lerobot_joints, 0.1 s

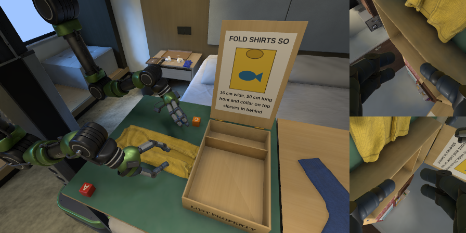R joints -8 5 113 0 -79 -60, 626 -66 125, 65 65 -39, -20 64 74, 32, tips 0 -25 146, 12 24 147, -12 24 146. L joints -4 5 113 0 -79 -58, 637 108 126, 71 -59 -38, 13 64 -76, 32, tips 0 25 145, 12 -24 147, -12 -24 146. Torso joints 568. Base. Camera 816 -364 607, -31 68 -66, 93 36 -7
{"right_j1.pos": -8.1, "right_j2.pos": 4.7, "right_j3.pos": 113.1, "right_j4.pos": -0.1, "right_j5.pos": -78.7, "right_j6.pos": -59.7, "right_grip.pos": 25, "right_thumb_x.pos": 0.0, "right_thumb_y.pos": -25.0, "right_thumb_z.pos": 145.6, "right_index_x.pos": 11.5, "right_index_y.pos": 24.3, "right_index_z.pos": 146.5, "right_middle_x.pos": -11.5, "right_middle_y.pos": 24.0, "right_middle_z.pos": 146.4, "left_j1.pos": -3.8, "left_j2.pos": 4.6, "left_j3.pos": 113.4, "left_j4.pos": -0.1, "left_j5.pos": -79.0, "left_j6.pos": -57.9, "left_grip.pos": 25, "left_thumb_x.pos": 0.0, "left_thumb_y.pos": 24.7, "left_thumb_z.pos": 145.4, "left_index_x.pos": 11.5, "left_index_y.pos": -24.3, "left_index_z.pos": 147.0, "left_middle_x.pos": -11.5, "left_middle_y.pos": -23.7, "left_middle_z.pos": 146.4, "t1.pos": 568.2, "forward.pos": 0.0, "left.pos": 0.0, "turn_left.pos": 0.0}

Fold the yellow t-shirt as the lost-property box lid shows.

{"right_j1.pos": -8.0, "right_j2.pos": 6.1, "right_j3.pos": 112.1, "right_j4.pos": 0.0, "right_j5.pos": -79.0, "right_j6.pos": -70.7, "right_grip.pos": 25, "right_thumb_x.pos": 0.0, "right_thumb_y.pos": -24.6, "right_thumb_z.pos": 145.7, "right_index_x.pos": 11.5, "right_index_y.pos": 24.1, "right_index_z.pos": 146.6, "right_middle_x.pos": -11.5, "right_middle_y.pos": 23.8, "right_middle_z.pos": 146.5, "left_j1.pos": -3.4, "left_j2.pos": 5.8, "left_j3.pos": 112.5, "left_j4.pos": 0.1, "left_j5.pos": -79.0, "left_j6.pos": -69.2, "left_grip.pos": 25, "left_thumb_x.pos": 0.0, "left_thumb_y.pos": 24.4, "left_thumb_z.pos": 145.4, "left_index_x.pos": 11.5, "left_index_y.pos": -23.9, "left_index_z.pos": 147.2, "left_middle_x.pos": -11.5, "left_middle_y.pos": -23.8, "left_middle_z.pos": 146.5, "t1.pos": 568.2, "forward.pos": 0.0, "left.pos": 0.0, "turn_left.pos": 0.0}
